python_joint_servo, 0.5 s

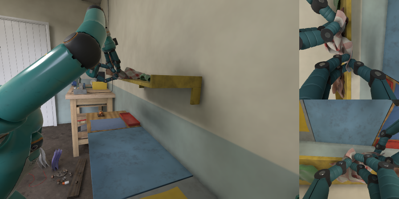R joints 155 46 -61 78 101 -111 -29, 492 -20 435, 40 9 -91, -17 98 2, 0, tips 0 -3 145, 12 19 146, -12 8 149. L joints 150 68 -68 133 -118 92 -91, 496 64 398, 94 -16 -31, -31 5 -95, 0, tips 0 7 146, 12 -6 148, -12 -4 147. Torso joints 340. Base. Camera 335 -725 427, 42 89 -18, 91 -42 4
right.servo_j([2.700, 0.807, -1.068, 1.358, 1.758, -1.942, -0.500])
right.gripper.move(0.000)
right.move_thumb(0.000, -0.003, 0.145)
right.move_index(0.012, 0.019, 0.146)
right.move_middle(-0.012, 0.008, 0.149)
left.servo_j([2.611, 1.189, -1.195, 2.325, -2.060, 1.610, -1.590])
left.gripper.move(0.000)
left.move_thumb(0.000, 0.007, 0.146)
left.move_index(0.012, -0.006, 0.148)
left.move_middle(-0.012, -0.004, 0.147)
torso.move(0.340)
base.move(0.000, 0.000, 0.000)

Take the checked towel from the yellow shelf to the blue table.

right.servo_j([2.702, 0.812, -1.061, 1.387, 1.771, -1.950, -0.496])
right.move_thumb(0.000, 0.003, 0.143)
right.move_middle(-0.012, -0.004, 0.145)
left.servo_j([2.653, 1.203, -1.199, 2.326, -1.988, 1.616, -1.591])
left.move_thumb(0.000, -0.007, 0.139)
left.move_index(0.012, 0.007, 0.142)
left.move_middle(-0.012, 0.008, 0.142)
